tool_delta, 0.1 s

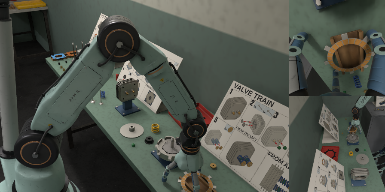R 153 748 689, 0 100 -1, 97 -1 -22, 142, tips 0 -78 147, 72 36 146, -71 36 146. Base. Camera 769, 0 50 87, 100 -1 0

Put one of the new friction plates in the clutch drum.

R500500491500500500486t500500500i484496505m516497504
